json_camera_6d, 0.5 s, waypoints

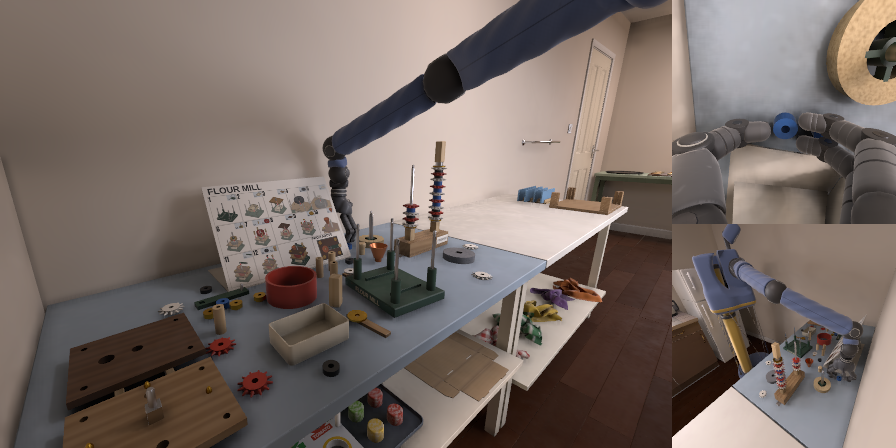R 7 72 1170, -1 99 14, 75 10 -65, 31, tips 0 -27 158, 15 26 160, -15 26 160. Base. Camera 376, -1 -97 -25
{"arm": {"position": [0.007, 0.072, 1.170], "rotation": [0.657, -0.093, 0.748, 0.754, 0.099, -0.650], "gripper": 0.031, "thumb": [0.000, -0.027, 0.158], "index": [0.015, 0.026, 0.160], "middle": [-0.015, 0.026, 0.160]}, "base": [0.000, 0.000, 0.000]}

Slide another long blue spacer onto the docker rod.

{"arm": {"position": [0.008, 0.072, 1.170], "rotation": [0.657, -0.093, 0.748, 0.753, 0.100, -0.650], "gripper": 0.018, "thumb": [0.000, -0.022, 0.158], "index": [0.015, 0.018, 0.160], "middle": [-0.015, 0.018, 0.160]}, "base": [0.000, 0.000, 0.000]}
